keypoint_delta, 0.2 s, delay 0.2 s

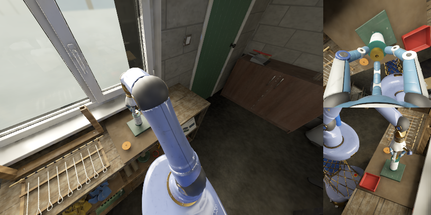R -178 559 483, -1 100 -1, 93 0 -37, 41, tips 0 -29 146, 25 14 146, -24 14 146. Base. Camera 743, 0 73 68, 100 0 0

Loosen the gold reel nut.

R501502500531500533469499467t500500500i500499500m500499500 B500500500
